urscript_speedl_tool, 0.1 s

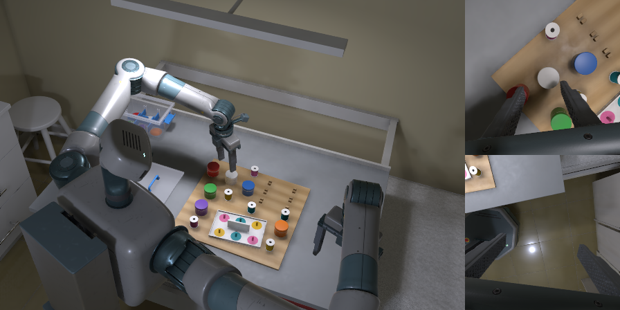R 322 1069 727, 0 100 0, 77 0 -64, 128. L 38 1324 1343, 10 99 8, 59 0 -81, 63. Base. Camera 1431, 3 69 72, 100 -4 0

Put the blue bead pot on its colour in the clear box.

speedl(in_tool([0.000, 0.000, 0.000, 0.00, 0.00, 0.00]), a=5) # right
rq_move(0) # right
speedl(in_tool([0.045, 0.181, 0.018, -0.04, 0.02, 0.09]), a=5) # left
rq_move(129) # left
set_base([0.000, 0.000, 0.00])
